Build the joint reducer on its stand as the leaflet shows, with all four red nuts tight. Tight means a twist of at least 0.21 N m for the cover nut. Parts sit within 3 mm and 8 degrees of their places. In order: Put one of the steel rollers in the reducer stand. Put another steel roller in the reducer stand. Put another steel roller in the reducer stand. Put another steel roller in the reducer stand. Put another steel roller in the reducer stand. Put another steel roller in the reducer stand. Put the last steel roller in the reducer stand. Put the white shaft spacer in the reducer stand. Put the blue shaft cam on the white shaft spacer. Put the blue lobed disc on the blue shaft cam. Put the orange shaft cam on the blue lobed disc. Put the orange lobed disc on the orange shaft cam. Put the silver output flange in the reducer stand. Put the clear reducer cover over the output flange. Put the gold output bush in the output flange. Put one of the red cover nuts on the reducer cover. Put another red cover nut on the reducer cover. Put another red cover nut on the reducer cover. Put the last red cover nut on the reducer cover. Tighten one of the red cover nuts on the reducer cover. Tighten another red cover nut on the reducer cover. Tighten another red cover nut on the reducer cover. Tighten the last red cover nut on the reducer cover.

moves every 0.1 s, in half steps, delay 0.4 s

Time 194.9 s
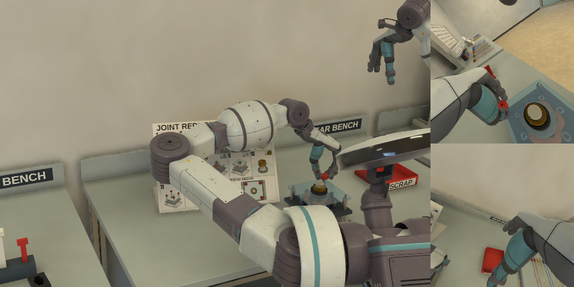C523 R635625695500600501486499599119t521487652i530630654m506630655e715650639 L593707675502600497405501469019t522462653i533423655m509423654e469667615

L499502502500578500500e544542546
L502502501500588500500t500491498
L502502501499588502500i499506499e575532561
L502502501499578502500t500493498i500505499m500503499e570518552
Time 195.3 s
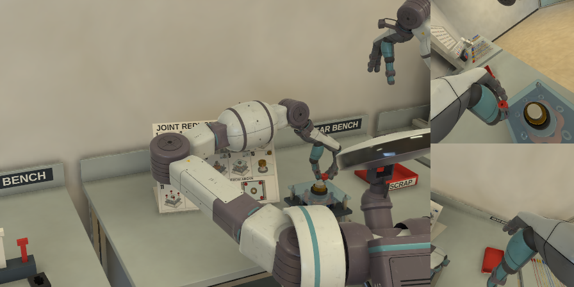C523 R635625694500600501486499599119t521487652i530630654m506630655e715651639 L593707675502600497402501481019t522462653i534423655m509423654e472670618

L502502501499548502500t500497500i500501500m500501500
Lt501499500i500499500m500499500
L498500499498502504500t500500499i499498500
Lt500500499m500498500
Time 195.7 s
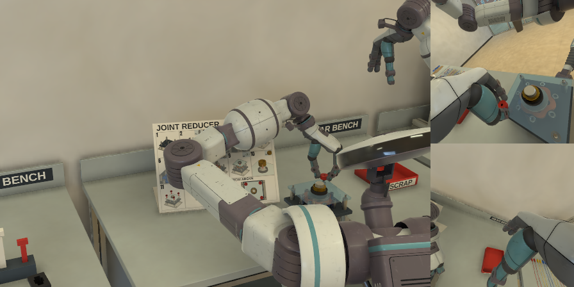C523 R635625695501600501486499599119t521487652i530630654m506630655e715651639 L593707675500600497411502545019t522462653i534423655m509423654e484677628

L500496500499500502500t500501500i500498500
L500490500t500503500i500497500m500497500
L501472498t500507500i500493500m500493500
L496456494t499501500i500499500m500498500
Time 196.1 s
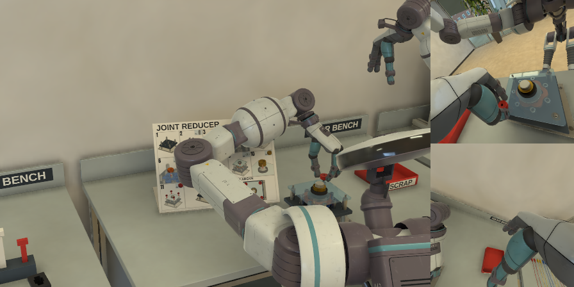C523 R635625695501600501486499599119t521487652i530630654m506630655e715650639 L593707675499600496415501552022t523464653i533421655m509421654e487677630

L483442476500496500500t499503500i500497500m500497500e481472484
L464442451501492498500t499503500i500497500m500497500e449470462
L443462421501488498500e415482437
L426494400501484498500e395502418
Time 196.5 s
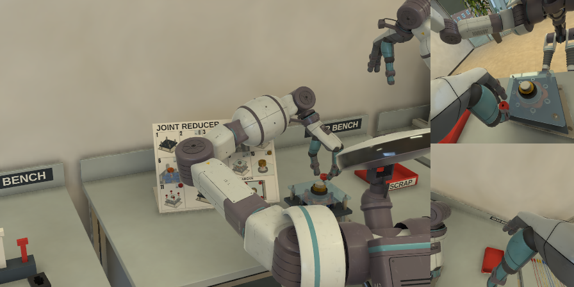C523 R635625695501600501486499599119t521487652i530630654m506630655e715650639 L593703675499600496415501552032t523468653i533416655m509416654e487675630

L421518393501482498500e390520407
L421530393499482497500e392526397
L423534394499482497500e394526384
L423536394499480497500e401524374
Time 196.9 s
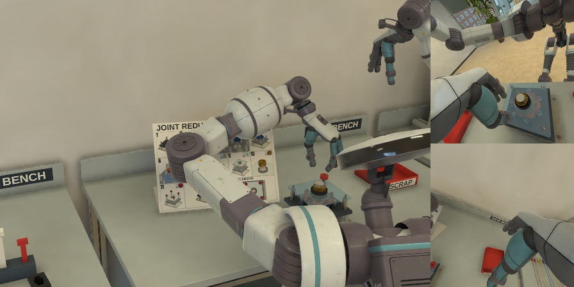C523 R635625695500600501486499599119t521487652i530630654m506630655e715651639 L585694663499600497412501547037t522471653i533413655m509413654e472671619

L425550397499480497500
L432566407498482499500
L447584430498486499500
L466592455500488500500e463536420
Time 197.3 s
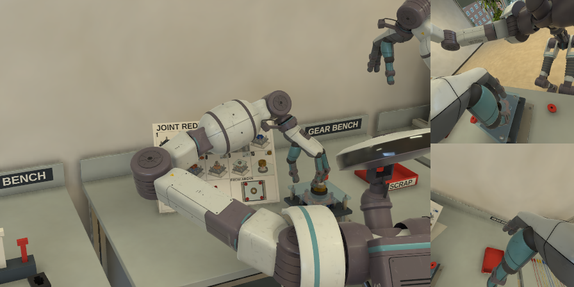C523 R635625695500600501486499599119t521487652i530630654m506630655e715651639 L567701638501600499406502533038t521471653i533413655m509413654e451676595

L484584479e479528452
L495564493e489518477
L501536498
L500512500500498500500
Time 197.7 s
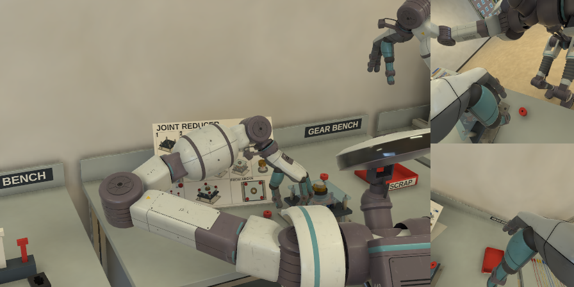C523 R635625694500600501486499599119t521487652i530630654m506630655e715651639 L556717623502600500402502522038t521471653i533413655m509413654e438684573

hold
hold
hold
hold
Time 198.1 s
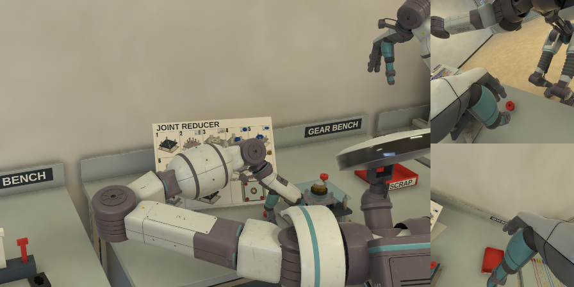C523 R635625695500600501486499599119t521487652i530630654m506630655e715650639 L555725622502600499402502521038t521471653i533413655m509413654e437687570

L506520492
L511538486t500498500i500503500m500501500
L509544486t500494500i500506500m500505500
L505536494i500506500
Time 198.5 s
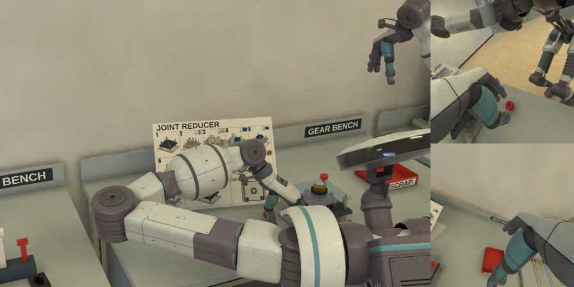C523 R635625695500600501486499599119t521487652i530630654m506630655e715650639 L555725622502600500402502520038t521471653i533413655m509413654e437687570

L501522498i500506500m500505500
Lt500496500i500506500m500505500
L500500500i500506500m500505500
Lt500496500i500507499m500505500
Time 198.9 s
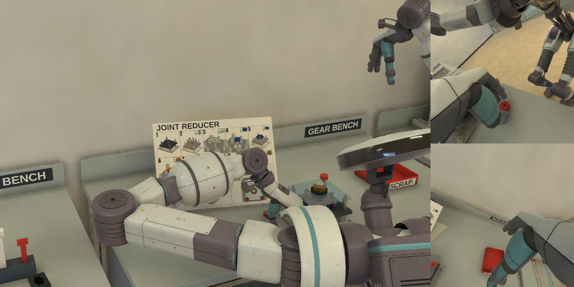C523 R635625695500600501486499599119t521487652i530630654m506630655e715650639 L557734620502600500402502520028t522466653i533419655m509417654e437690569

Lt500501500i500501499m500502500
Lt500495499i500503499m500501499
Lt501490498i499504499m500502499
Lt501486496i499506498m500504498
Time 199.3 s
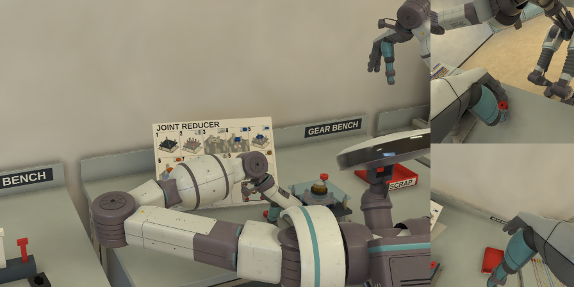C523 R635625695500600501486499599119t521487652i530630654m506630655e715650639 L557734620502600500402502520021t521465654i534425655m509422655e437690569

L500498500t501488497
L500482500t501488497i499508498m500506498
L502462501
L502436505500490500500e500472500
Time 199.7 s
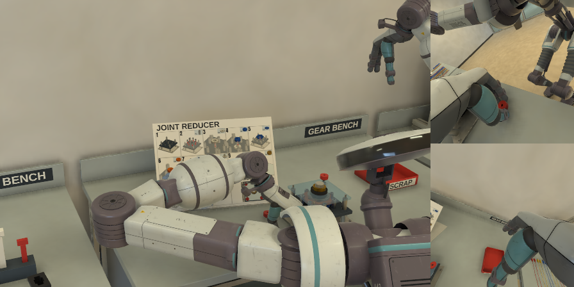C523 R635625695501600501486499599119t521487652i530630654m506630655e715650639 L557734620502600500402502520019t522463653i534424655m509422654e437690569

L503418517500476500500e501464498
L508404539500460500500e505454504
L514402562500448500500e511450519
L520412587500440500500
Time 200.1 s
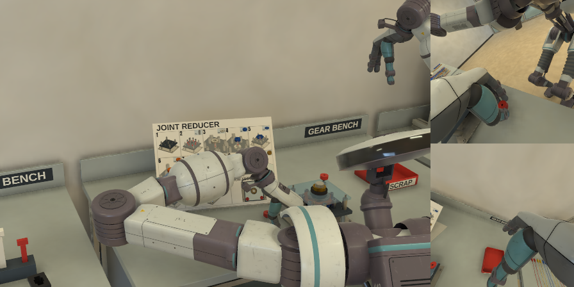C523 R635625695501600501486499599119t521487652i530630654m506630655e715651639 L557727620502600500402502518019t522463653i534425655m509423654e437687570

L525428605502438501500
L526444617502438501500
L527458620502442501500e537456562
L524484607502452501500e534462554
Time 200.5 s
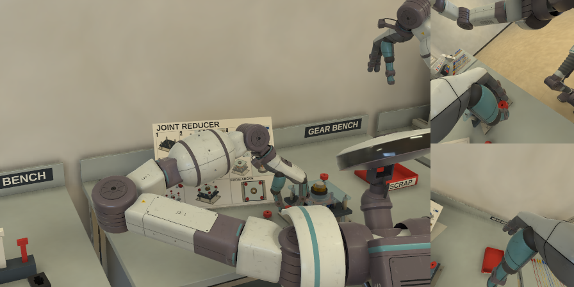C523 R635625695501600501486499599119t521487652i530630654m506630655e715651639 L560706635502600500403502478019t522463653i534425655m509423654e439678573

L521508586504464502500
L511528550504480500500
L503536521
L498526504503498499500
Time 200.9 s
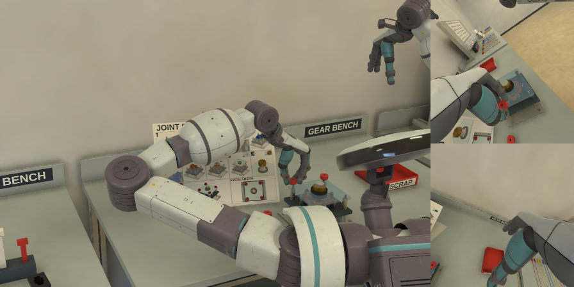C523 R635625695501600501486499599119t521487652i530630654m506630655e715650639 L565699658501600500418501443019t522463653i534425655m509423654e446669586

hold
L500504500
L500504500
L500504500
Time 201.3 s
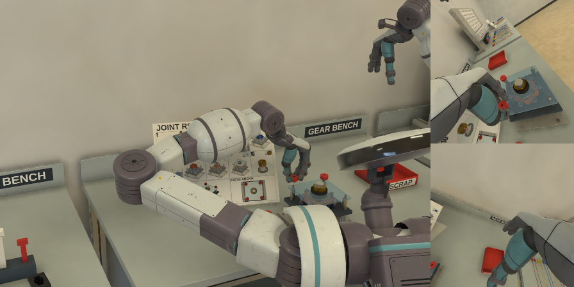C523 R635625695501600501486499599119t521487652i530630654m506630655e715650639 L566704662501600501421502438019t522463653i534425655m509423654e448670589

hold
hold
hold
L501502503496500500500
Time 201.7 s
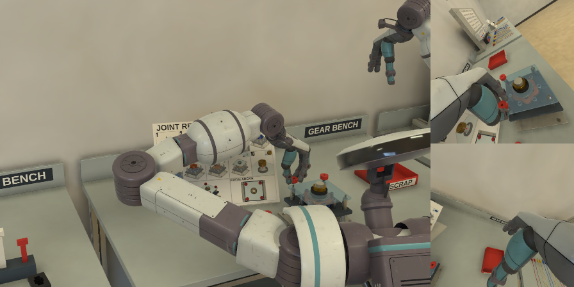C523 R635625695500600501486499599119t521487652i530630654m506630655e715650639 L566704662501600502421502438019t522463653i534425655m509423654e448671589

L501504503489500499500
L501506503491500500500
L502506501496500500500
L500504500
L500504500
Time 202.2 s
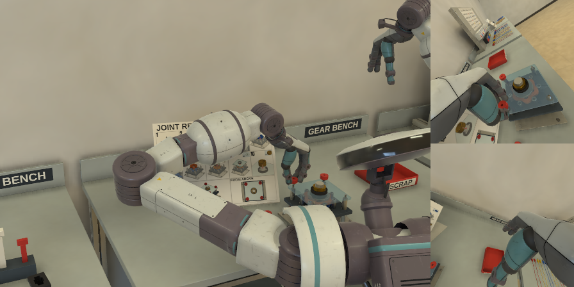C523 R635625695501600501486499599119t521487652i530630654m506630655e715650639 L566705662501600499421500438019t522463653i534425655m509423654e448671590

L500504500
L500506500
L500506500
hold
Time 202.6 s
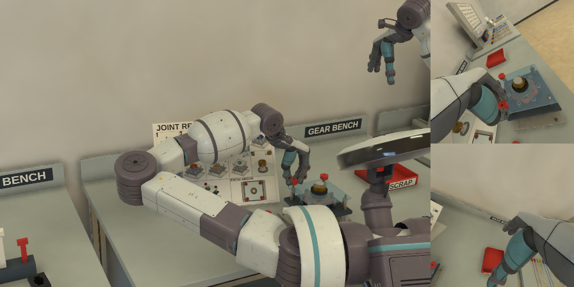C523 R635625695501600501486499599119t521487652i530630654m506630655e715650639 L566706662501600497421499438019t522463653i534425655m509423654e449671591

hold
L500502500500528500500e505506509
L500502500500556500500
L499502502500576500500t502489497i498506498m499504499
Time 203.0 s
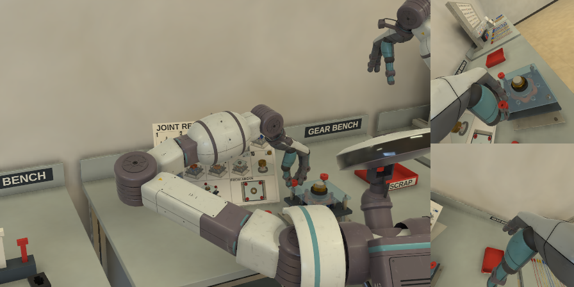C523 R635625695500600501486499599119t521487652i530630654m506630655e715650639 L566707662501600497421499438019t522463653i534425655m509423654e449672591

L501502503500586500500e532530553
L502502501500586500500
L502502501498578499500t500492498i499506498m500502499e543520558
L502502501497550501500t500497500i500502500m500501500
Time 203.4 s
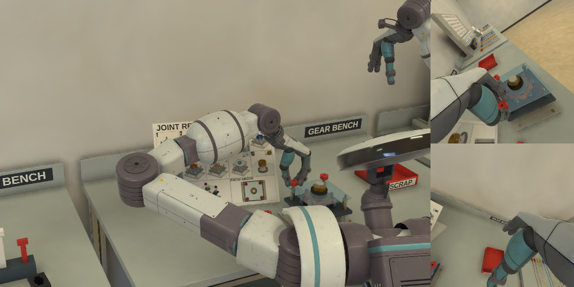C523 R635625695501600501486499599119t521487652i530630654m506630655e715650639 L566707662500600497406499467019t522463653i534425655m509423654e451675595

Lt499500500i501500500m500499500
L500500500499504502500t499500500i500499500
L500498500499502502500i500499500m500498500
L500496500t500500499i499499500m500498500
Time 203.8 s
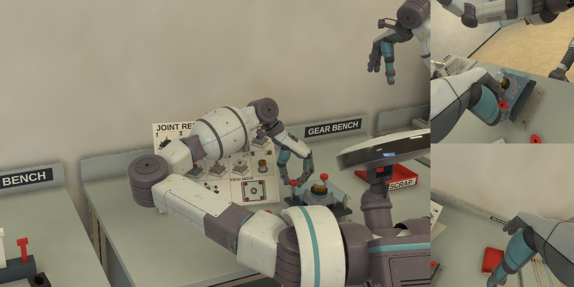C523 R635625695501600501486499599119t521487652i530630654m506630655e715650639 L566707662499600498402500518019t524464653i534425655m508424654e458679605

L500492500t500502500i500497500m500497500
L500476500t499506499i500493499m500494500
L498460499500496500500t499501500i500497500m500499501
L487448496500476500500t499502500i500495500m501497500e482470473
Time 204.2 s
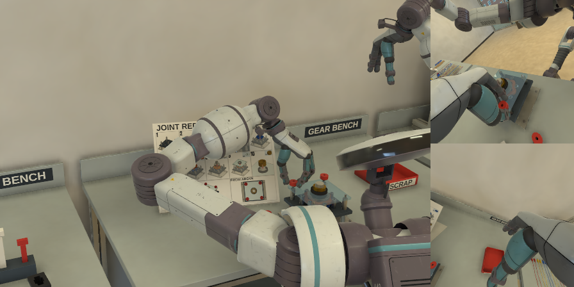C523 R635625695501600501486499599119t521487652i530630654m506630655e715650639 L566706662498600497402499521023t523466653i534423655m508422654e459679606

L472446493501452498500t499504500i500494500m501495500e464464447
L457464488501436498500t499503500e444474419
L449496482501432498500i500497500e438490408
L448520484503432499500e442498409
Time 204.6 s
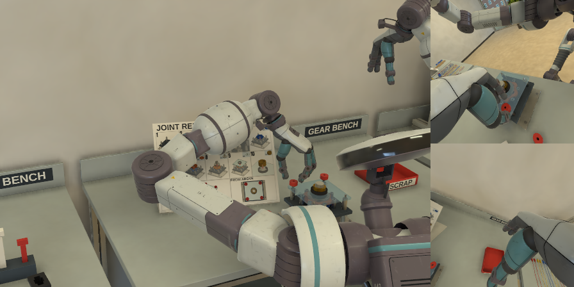C523 R635625695500600501486499599119t521487652i530630654m506630655e715650639 L566700662498600497401499514030t523468653i534418655m509419655e458676605

L453528486503432499500e448504410
L461532488503432499500e459500420
L464534487503434499500
L468538489503434499500
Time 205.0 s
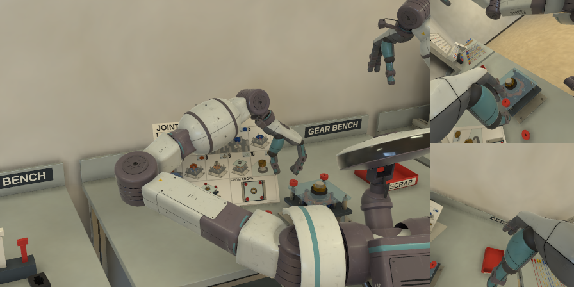C523 R635625695500600501486499599119t521487652i530630654m506630655e715651639 L556697659500600497405499468039t522472653i534413655m509413654e446672587

L471544491503432499500
L477548493504432502500
L479554492503432504500e495498487
L486560493503432504500e500500504
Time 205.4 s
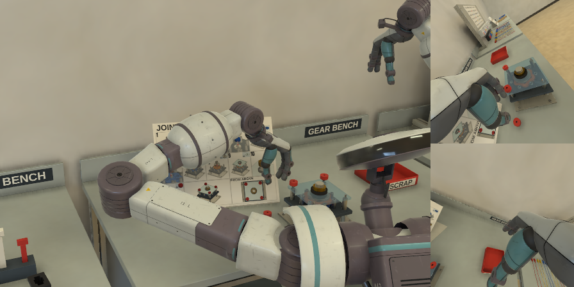C523 R635625695500600501486499599119t521487652i530630654m506630655e715650639 L549704657502600499431500428039t522472653i534413655m509413654e439673573

L489566495504436502500e506504519
L495566497501454503500
L498560499501474503500
L500538500501488503500
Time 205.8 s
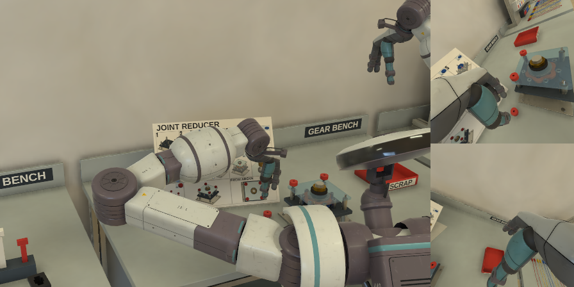C523 R635625695500600501486499599119t521487652i530630654m506630655e715650639 L544716656501600502479502402039t522472653i534413655m509413654e438673570

hold
hold
hold
hold
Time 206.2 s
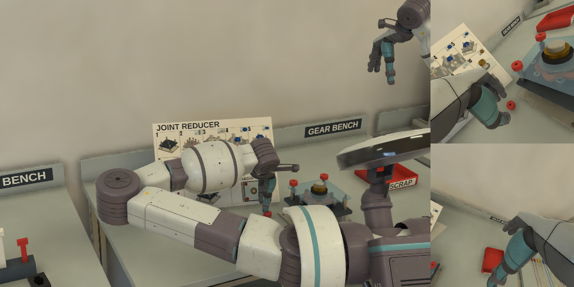C523 R635625695501600501486499599119t521487652i530630654m506630655e715650639 L543726656500600503497503400039t522472653i534413655m509413654e439676573

hold
L511518510
L521536517t500497500i500503500m500502500
L519544516t500494500i500506500m500505500
L509538509i500506500e505512513
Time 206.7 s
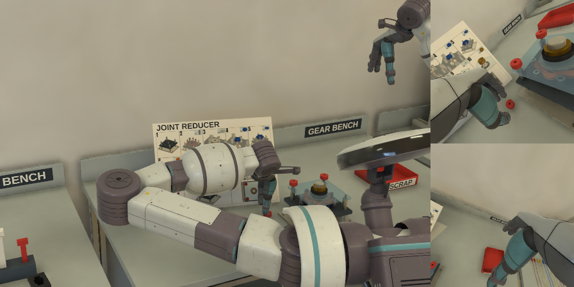C523 R635625695500600501486499599119t521487652i530630654m506630655e715650639 L543726656500600503497503400039t522472653i534413655m509413654e439676574

L502522501t500495500i500506500m500505500e503502504
L499506497500498500500t500496500i500506500m500505500
Lt499496500i500506500m500505500
L500500500500500500500t499496500i500506500m500505500
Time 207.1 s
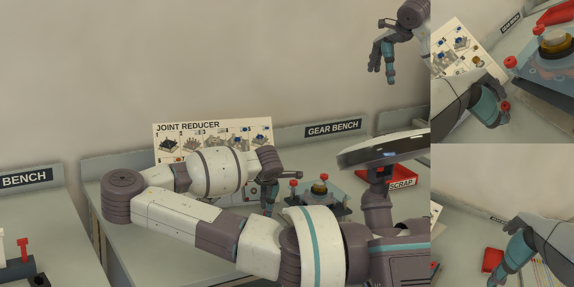C523 R635625695500600501486499599119t521487652i530630654m506630655e715650639 L547733658500600502497502400029t522467653i534418655m509417654e441679579

L499502502500502500500t500499500i500502500m500501500
Lt501494499i499503499m499502499
Lt501489497i499504498m499503498
Lt501487496i499505498m500505498
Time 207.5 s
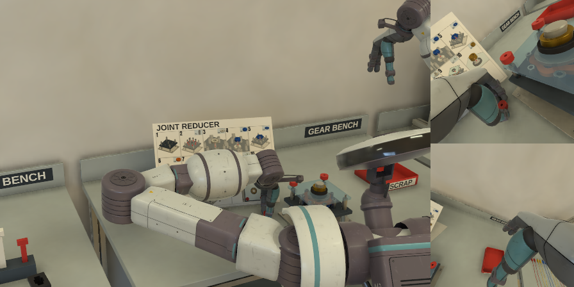C523 R635625695501600501486499599119t521487652i530630654m506630655e715650639 L546734658500600502498502400021t521464654i534423655m509422655e441678579

L502498501i499506498
L502482501t501488497i499508498m500506498
L500460500
L500434500500498500500
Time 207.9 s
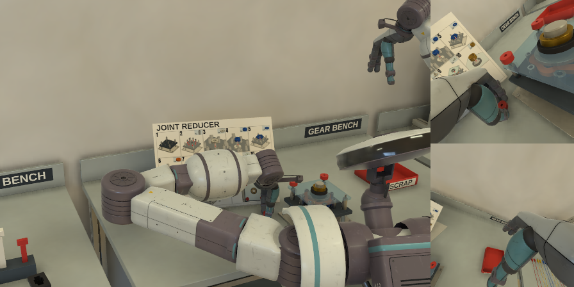C523 R635625695500600501486499599119t521487652i530630654m506630655e715650639 L546734658500600502497502400019t521463653i534424655m509423654e441679579

Re500502500 L503412499500494500500e508458506
L517390497500490500500e519442520
L534380494500486500500e533432538
L563388488499484502500e551424565
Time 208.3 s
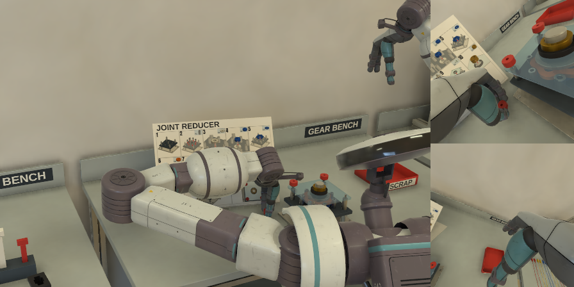C523 R635625695501600501486499599119t521487652i530630654m506630655e715650639 L546729658500600502497502400019t521463653i534425655m509423654e441676579

L590408484499484502500e573416584
L616436481499484502500e592412598
L629458478499482502500e611416605
L634472476499482502500e625424605
